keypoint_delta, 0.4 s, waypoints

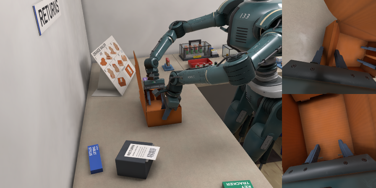R 28 663 1296, 5 91 -41, -99 -1 -14, 61. L 55 627 1099, -32 92 22, -12 -27 96, 37. Base. Camera 681, -3 43 90, 100 8 0

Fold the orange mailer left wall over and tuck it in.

R502514499493500497502499499 L502526525498519418491491473 B500500500
